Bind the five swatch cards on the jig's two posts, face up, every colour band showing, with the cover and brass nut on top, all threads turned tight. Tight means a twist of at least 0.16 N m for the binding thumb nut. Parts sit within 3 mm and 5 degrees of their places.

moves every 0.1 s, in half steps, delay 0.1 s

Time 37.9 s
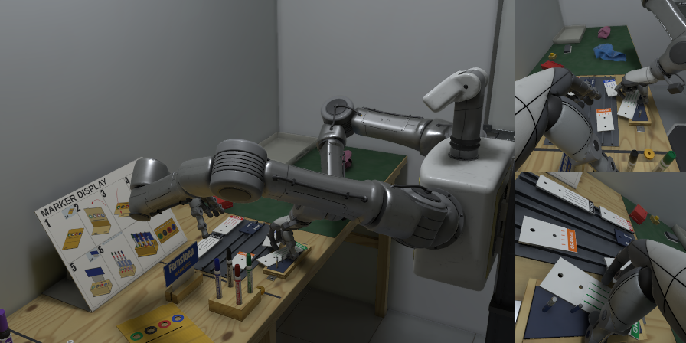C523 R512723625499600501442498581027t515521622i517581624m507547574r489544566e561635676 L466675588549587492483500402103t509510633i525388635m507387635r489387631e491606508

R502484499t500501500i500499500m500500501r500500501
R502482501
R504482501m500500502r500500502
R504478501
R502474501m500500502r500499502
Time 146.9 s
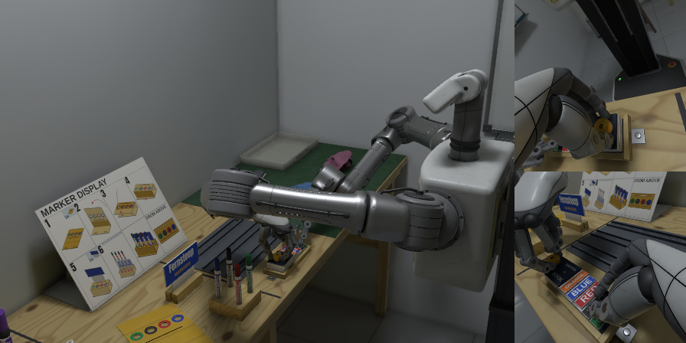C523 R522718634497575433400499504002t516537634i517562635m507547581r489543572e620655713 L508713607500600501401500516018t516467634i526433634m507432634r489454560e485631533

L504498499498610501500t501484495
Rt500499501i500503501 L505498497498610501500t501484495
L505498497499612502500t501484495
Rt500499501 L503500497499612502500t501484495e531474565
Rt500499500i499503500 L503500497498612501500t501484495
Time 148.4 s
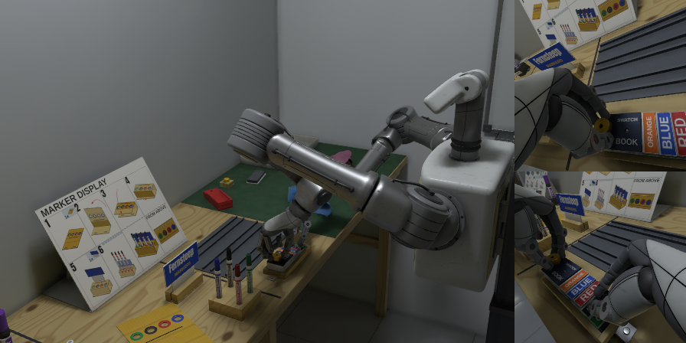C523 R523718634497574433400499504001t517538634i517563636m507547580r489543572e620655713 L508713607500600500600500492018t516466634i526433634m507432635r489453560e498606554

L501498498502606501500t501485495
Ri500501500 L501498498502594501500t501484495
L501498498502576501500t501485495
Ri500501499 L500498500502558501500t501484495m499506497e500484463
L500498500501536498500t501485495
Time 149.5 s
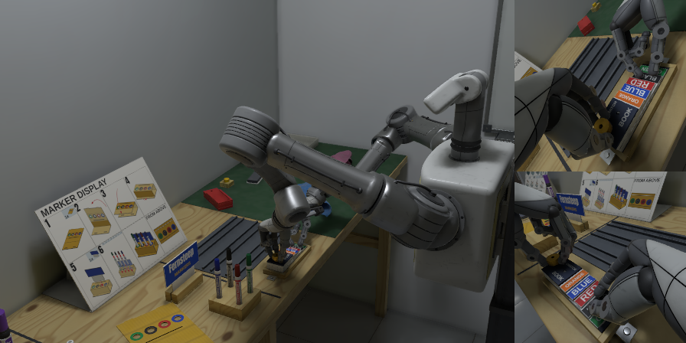C523 R523718634497575433400500504000t517538635i517563635m507547581r489543572e620655713 L508713607500600500551500414018t516467634i526433634m506432634r489453560e495598533

Li500499500m500499500
hold
Lt500500499i500498500m500498500
Li500498500
Lt500503500i500496500m500496500
Rt500498500 Lt499503500m500497500
Lt499503500
Li500498500m500498500r500502504
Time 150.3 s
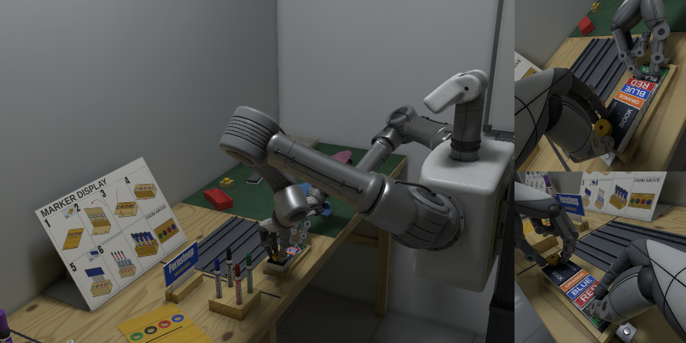C523 R523718634497575433400500504000t517538634i517563636m507547580r489543572e620655713 L508713607500600500551500414027t515472634i525429634m506428634r489453560e495598533

L502496499500492500500i500497501m500498501r500503507
L502490499500476500500r500503507
L503490497500456500500t500501501i500498501m501498501r500501506
L501494498499434502500r500500504
L501498498499416502500r500500503e505520568
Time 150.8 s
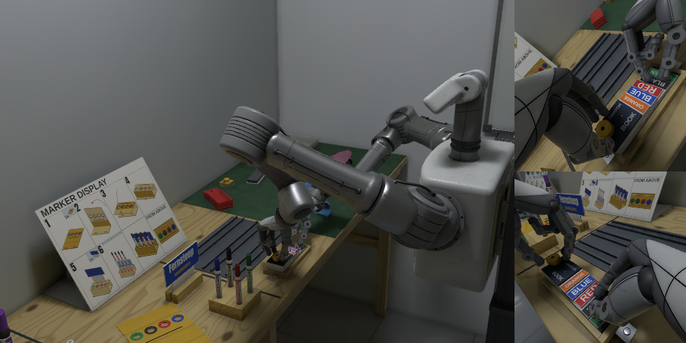C523 R523718634497575433400500504000t516538634i517562636m507547580r489543572e620655713 L508712607501600500565500424032t515474634i525425635m506425635r489457568e495599535

Ri499501500 L501500498500402500500
L501500498500392500500r500500501e515528585
Rt500499501 L501500496499390502500
L502500499498390501500
L502500499498390499500
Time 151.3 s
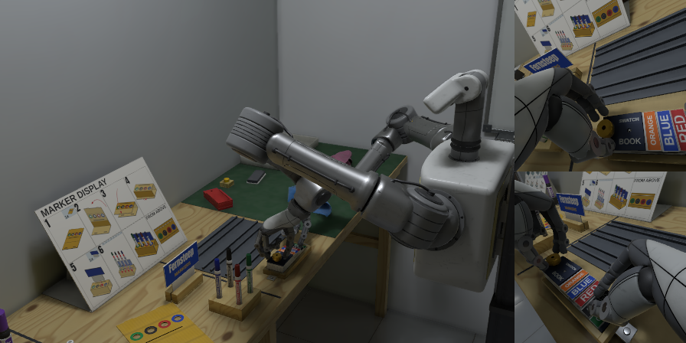C523 R523718634497574433400500504000t517538634i517563636m507547580r489543572e620655713 L508711607500600501600500505033t514474634i525425636m507424635r489456571e498605554

L502500499500390500500e503542540
L501500496500390500500
L501500496500390500500
L501500498500390500500
Rt500498500 L501500498501390498500e484544491
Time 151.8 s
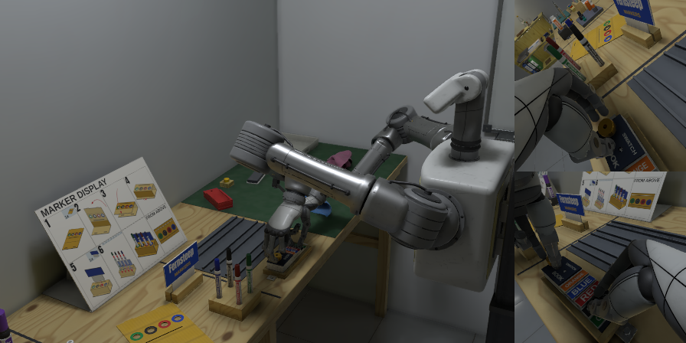C523 R523718634497575433400500504000t517539635i517563636m507547580r489543572e620655713 L508712607500600500548500588033t514474634i525425636m507424635r489456571e498617563

L501500498501392498500
L499500498500392500500
L499500498500390500500
Ri500499500 L501500498502390499500
L501500498502390499500e471520427
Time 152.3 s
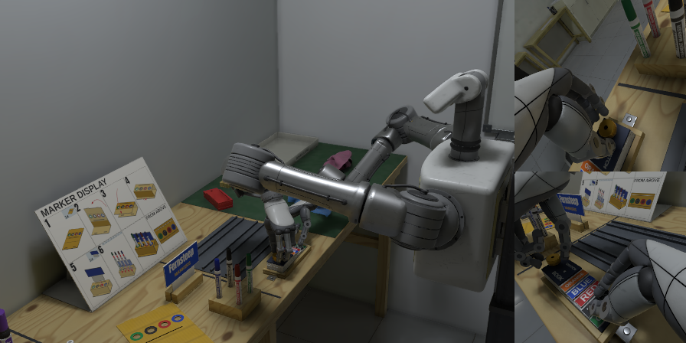C523 R523718634497574433400500504000t517538634i517563636m507547580r489543572e620655713 L509712607499600499450501586033t514474634i525425636m507424635r489456571e492627556

L501500498502390501500
L499500498502390501500
Ri500501500 L499498498504390499500
L499498498504390499500
L501498498504390501500e494484405
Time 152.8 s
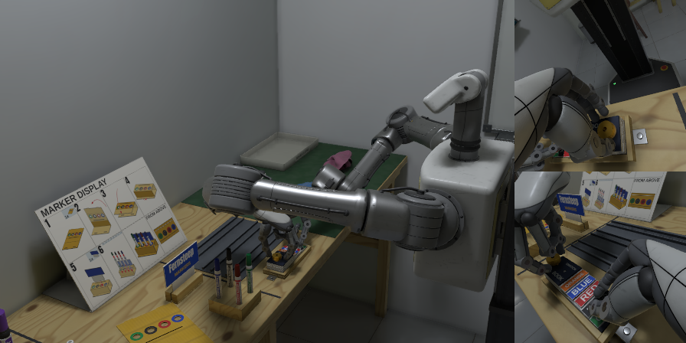C523 R523718634497574433400500504000t517538634i517562636m507547580r489543572e620655713 L509712607499600499400500502033t514474634i525425636m507424635r489456571e485630534

L501500498502390501500
L501498498504390501500
L498498499504390501500
L500496500504396501500
L504496501504408501500
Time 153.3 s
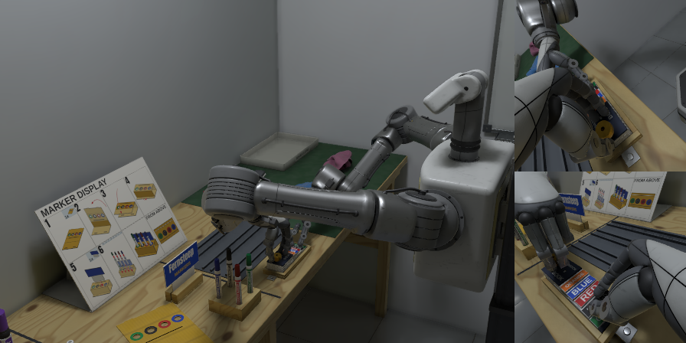C523 R523718634497575433400500504000t517538634i517563636m507547580r489543572e620655713 L508712607500600498446499416033t514474634i525425636m507424635r489456571e486619514

L504498499504426501500
L501504498501444502500
L499506498501466502500
L499502498501486502500
hold
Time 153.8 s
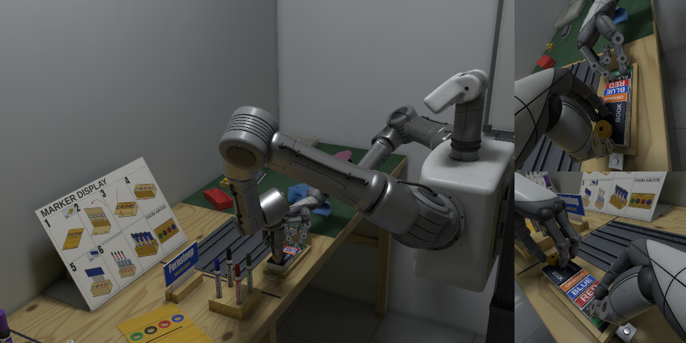C523 R523718634497574433400500504000t517539634i517563636m507547580r489543572e620655713 L509713608501600500505500400033t514474634i525425636m507424635r489456571e495597528

L501498496499500502500
Rt500498501
hold
Lt501495500i500504500m500503500
Lt501492500i500508500m500507500
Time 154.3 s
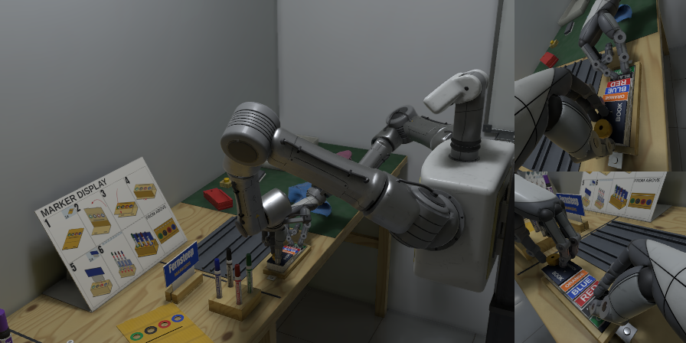C523 R523718634497575433400500504000t517539634i517563636m507547580r489543572e620655713 L508713607500600500507500400033t514474634i525425636m507424635r489456571e496595529

Lt502489500i500510500m500510500
Lt501495500i500506500m500505500
Lt500501500i500505500
Lt501492498i500503499m499503499r500500499
Lt502485495i499505497m499506497r500500497
Lt502482495i499505498m499507497
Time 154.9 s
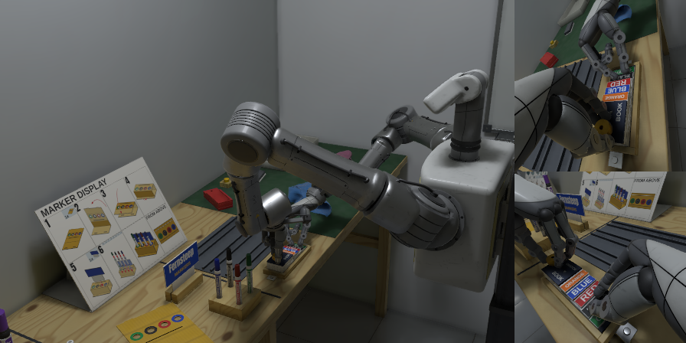C523 R523718634497575433400500504000t517539635i517563636m507547580r489543572e620655713 L508713607500600500507500400020t515469635i526434636m507432636r489456571e496595529

L502498501500508500500t501486496i499504498m500505498r500500497
L502498501500524500500t501485496i499506499m500506498r500500497
L502498501500546500500t501483495i499506498r500500497
Rt500498500 L502498501500566500500t501482494i499507498m500507497r500500497
L501498498500584500500t501481494i499506498r500499497
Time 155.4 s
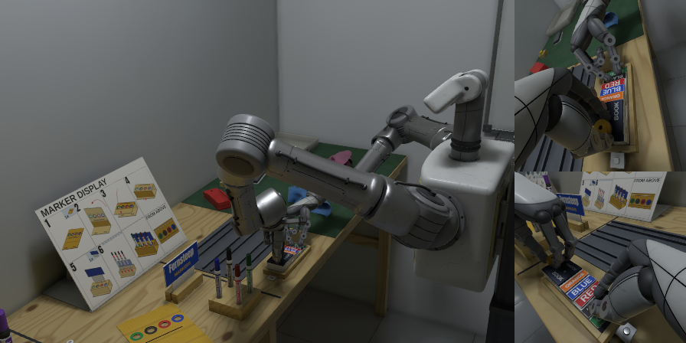C523 R523718634497575433400500504000t516538635i517563636m507547580r489543572e620655713 L509713607500600499489499401018t515468635i526435635m506433635r489456566e492603522

L499498498501600498500t501481494i499505498r500499497e467626472
L500498500501608498500t501482494r500499497
L502498501502610499500t501482495
L504498501501610498500t501482495r500499498
L504498501499612498500t501482495
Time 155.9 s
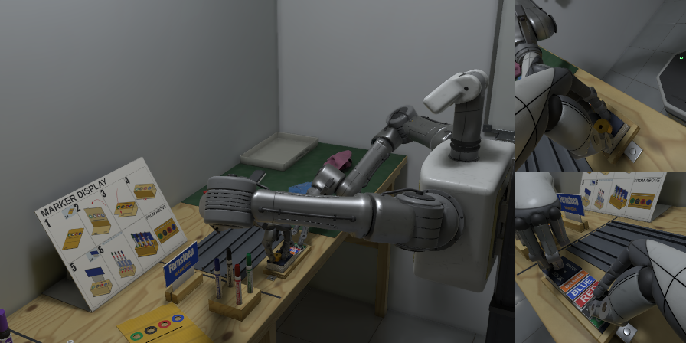C523 R523718634497575434400500504001t516538634i517562635m507547580r489543572e620655713 L508713607499600500415499447017t516467634i526435635m506432635r489455562e484629518

L504498501498612499500t501482494r500498499
L504498501500610500500t501482494e517500607
L504498501498610499500t501482494
Rt500499500 L506498500498612501500t501482495i498507498
Rt500500501 L506498500498612501500t501482495
